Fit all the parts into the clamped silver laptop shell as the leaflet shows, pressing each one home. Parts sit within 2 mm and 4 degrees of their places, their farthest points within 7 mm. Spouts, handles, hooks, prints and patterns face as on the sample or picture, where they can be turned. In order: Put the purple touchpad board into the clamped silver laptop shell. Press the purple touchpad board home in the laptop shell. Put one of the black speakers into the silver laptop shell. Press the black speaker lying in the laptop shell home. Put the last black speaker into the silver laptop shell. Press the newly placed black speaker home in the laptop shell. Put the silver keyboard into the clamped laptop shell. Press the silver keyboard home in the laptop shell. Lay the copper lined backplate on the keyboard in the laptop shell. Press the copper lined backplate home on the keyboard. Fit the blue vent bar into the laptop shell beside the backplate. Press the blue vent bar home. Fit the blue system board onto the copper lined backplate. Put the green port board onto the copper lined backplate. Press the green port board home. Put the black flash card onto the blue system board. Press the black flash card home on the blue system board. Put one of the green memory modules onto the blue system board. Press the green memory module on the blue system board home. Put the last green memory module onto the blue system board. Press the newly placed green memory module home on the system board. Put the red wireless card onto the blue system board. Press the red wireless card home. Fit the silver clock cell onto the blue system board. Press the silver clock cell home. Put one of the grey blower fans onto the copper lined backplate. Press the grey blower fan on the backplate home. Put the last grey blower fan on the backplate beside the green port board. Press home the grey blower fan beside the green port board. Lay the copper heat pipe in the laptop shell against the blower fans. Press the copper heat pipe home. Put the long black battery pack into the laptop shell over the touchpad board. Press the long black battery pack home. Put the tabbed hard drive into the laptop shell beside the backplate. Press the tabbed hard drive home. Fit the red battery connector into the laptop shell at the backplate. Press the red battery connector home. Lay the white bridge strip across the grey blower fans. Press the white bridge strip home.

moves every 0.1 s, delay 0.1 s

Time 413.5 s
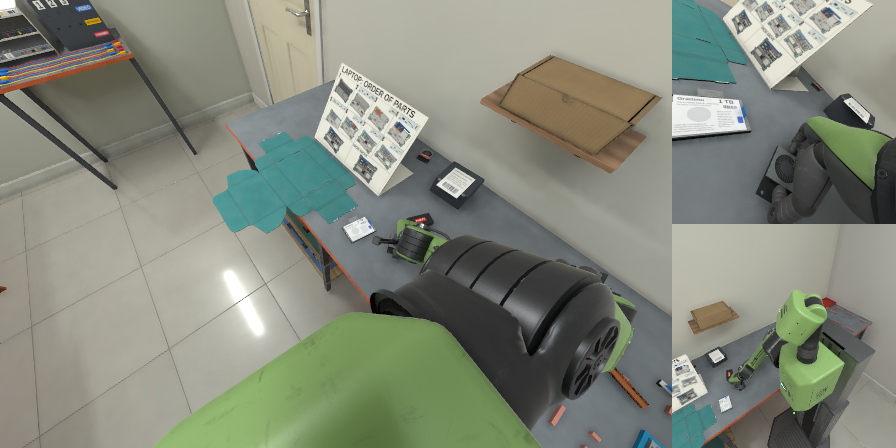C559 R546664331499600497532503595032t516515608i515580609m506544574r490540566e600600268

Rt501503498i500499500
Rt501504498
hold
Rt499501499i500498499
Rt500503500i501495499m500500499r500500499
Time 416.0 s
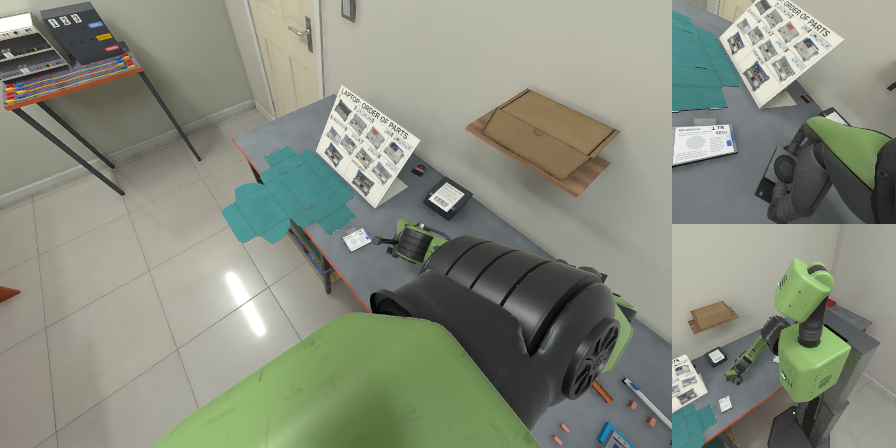C559 R547665331499600497532503595028t516518607i516578608m506545563r490542556e600600268

hold
B498500498
B491500491
B480500480
B469501468
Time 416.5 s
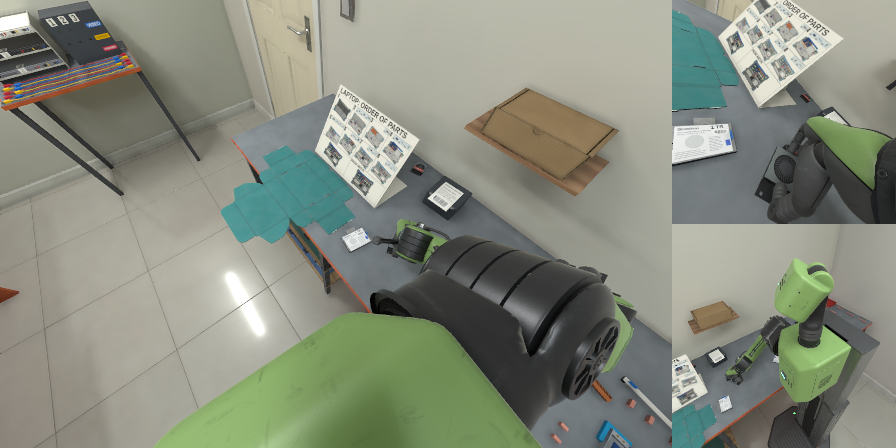C559 R547665331499600497532503595028t516518607i516578608m506545563r490542556e602600264

R503498496 B458502458
B449502449
B441503443
R500499499 B436504435
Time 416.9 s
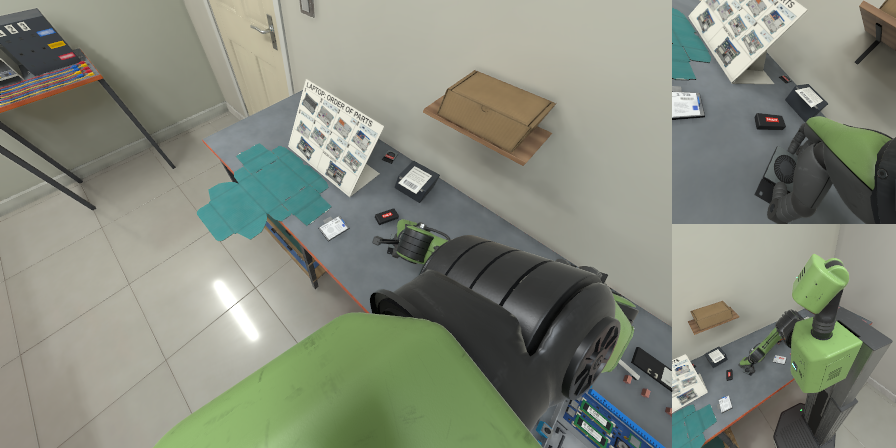C559 R547665331499600497532503595028t516518607i516578608m506545563r490542556e600599267

B431504430
B429504429
B428505428
B430505428
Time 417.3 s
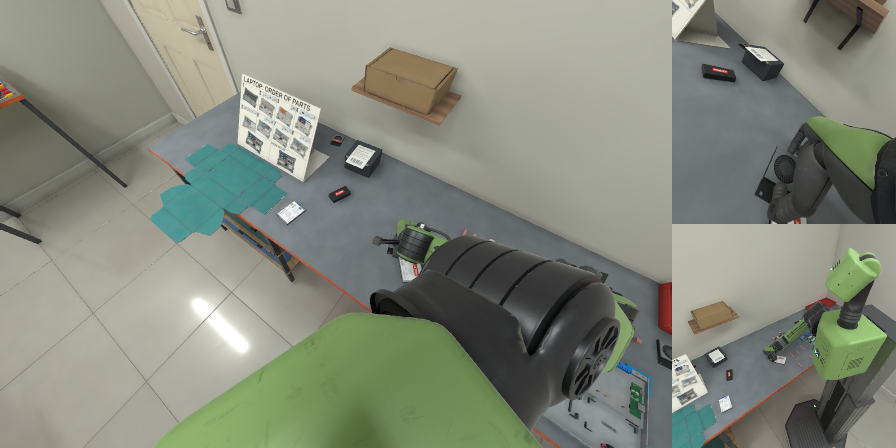C559 R547665331499600497532503595028t516518607i516578608m506545563r490542556e603599262

B434504433
B439504439
B446503445
B454503454
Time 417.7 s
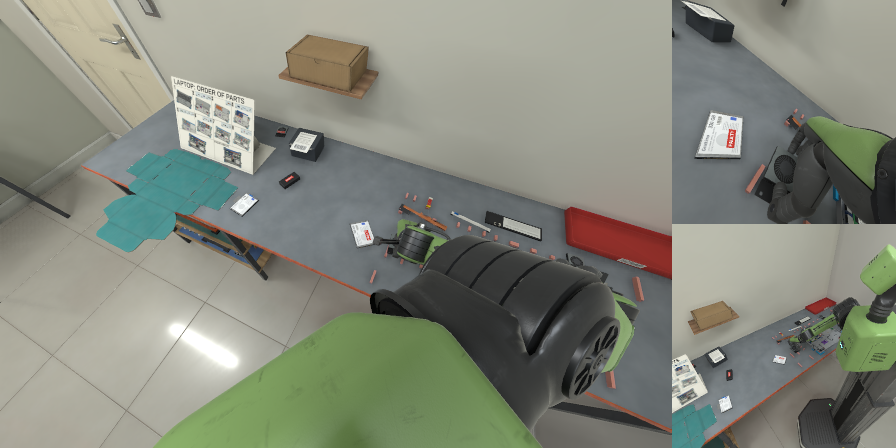C559 R547665331499600498532503595028t516518607i516578608m506545563r490542556e602599264

B464502465
R498500502 B475501475
B487501489
R497501503 B496501491
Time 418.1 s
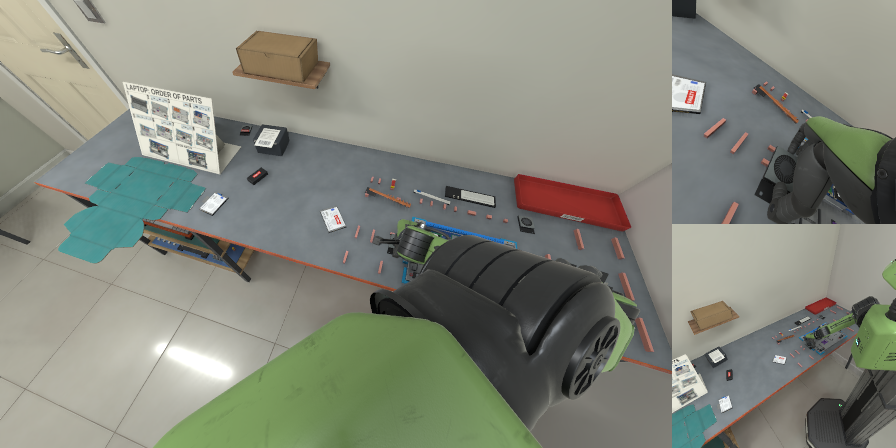C559 R546664331499600498532502595028t516518607i516578608m506545563r490542556e600599269

B500501481
B501501462
R502500498 B500501444
R503499497 B500501433
